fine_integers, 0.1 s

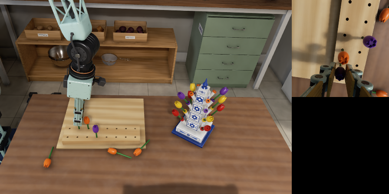R 596 -273 102, -17 0 -98, -1 -100 0, 23. Base. Camera 792 -1002 870, 8 74 -66, 100 -6 5
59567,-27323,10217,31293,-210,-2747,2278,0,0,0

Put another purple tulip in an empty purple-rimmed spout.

59566,-27323,12817,31289,-208,-2739,1710,13,2,1
